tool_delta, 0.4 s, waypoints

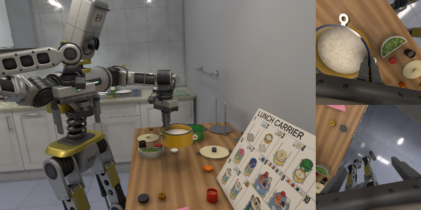R -249 204 647, 0 100 0, -70 0 -72, 110. L 18 317 911, 0 100 0, -60 0 80, 4. Base. Camera 481, -1 24 97, 100 6 0

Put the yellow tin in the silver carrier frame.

R500500500 L372535435501500461496 B500500500
